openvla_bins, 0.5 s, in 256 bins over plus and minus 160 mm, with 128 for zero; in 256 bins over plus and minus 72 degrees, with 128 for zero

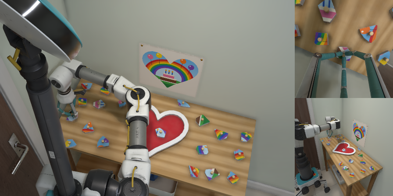R -373 79 1696, -2 56 83, -35 77 -53, 8, tips 0 -11 198, 8 5 198, -9 5 198. Base. Camera 1472, 2 -57 -82

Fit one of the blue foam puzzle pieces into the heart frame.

148 115 97 128 121 118 0 128 128 128 128 128 128 128 128 128 128 128 128
